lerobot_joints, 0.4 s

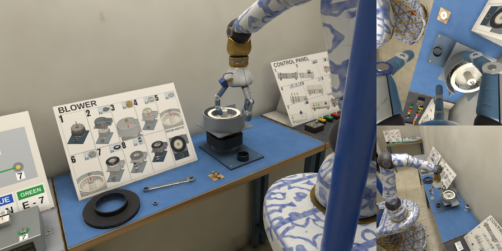R joints -47 9 -36 110 8 64 5, 426 97 1016, -2 3 -100, 100 4 -2, 101, tips 0 -62 146, 49 28 147, -49 28 147. Torso joints 494. Base. Camera -359 518 1351, 88 -28 -39, -33 -94 -7
{"j1.pos": -47.0, "j2.pos": 8.6, "j3.pos": -36.5, "j4.pos": 110.4, "j5.pos": 7.6, "j6.pos": 63.6, "j7.pos": 5.0, "grip.pos": 71, "thumb_x.pos": 0.0, "thumb_y.pos": -61.5, "thumb_z.pos": 146.5, "index_x.pos": 48.9, "index_y.pos": 28.2, "index_z.pos": 146.6, "middle_x.pos": -49.2, "middle_y.pos": 28.4, "middle_z.pos": 146.6, "t1.pos": 494.3, "forward.pos": 0.0, "left.pos": 0.0, "turn_left.pos": 0.0}

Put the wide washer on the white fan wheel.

{"j1.pos": -54.4, "j2.pos": -5.9, "j3.pos": -29.0, "j4.pos": 131.0, "j5.pos": -1.7, "j6.pos": 55.1, "j7.pos": 20.8, "grip.pos": 49, "thumb_x.pos": 0.0, "thumb_y.pos": -48.4, "thumb_z.pos": 146.3, "index_x.pos": 32.7, "index_y.pos": 18.7, "index_z.pos": 138.5, "middle_x.pos": -32.9, "middle_y.pos": 18.9, "middle_z.pos": 138.5, "t1.pos": 494.2, "forward.pos": 0.1, "left.pos": 0.1, "turn_left.pos": 0.0}
